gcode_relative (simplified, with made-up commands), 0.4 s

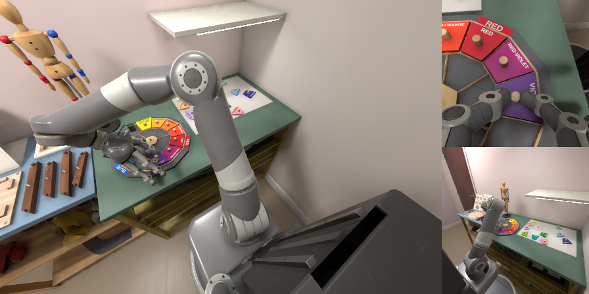R 442 175 53, -8 -59 -80, -99 14 -1, 11, tips 0 -18 176, 30 110 168, 0 16 179, -30 110 169. Base. Camera 4 118 555, 52 -32 -79, -52 -85 0

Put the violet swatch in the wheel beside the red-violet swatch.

G91 G1 X0.0 Y0.3 Z-3.7 A0.0 B0.0 C0.0 S0.0
